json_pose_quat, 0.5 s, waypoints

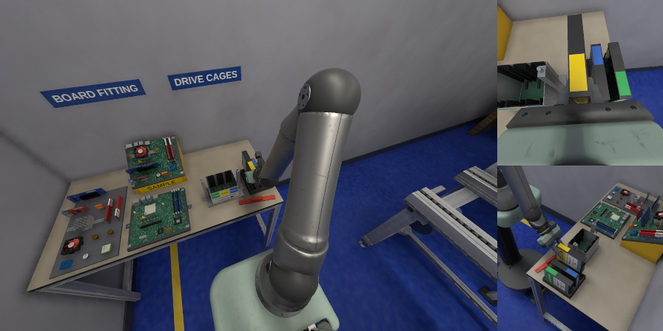R 493 -78 142, 72 0 -69, 0 -100 0, 26. Camera 6 123 783, 62 -23 -74, -35 -94 0
{"arm": {"position": [0.493, -0.078, 0.142], "rotation": [0.002, -0.920, 0.001, -0.393], "gripper": 0.026}}

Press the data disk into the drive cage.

{"arm": {"position": [0.493, -0.078, 0.175], "rotation": [0.002, -0.917, 0.001, -0.399], "gripper": 0.000}}
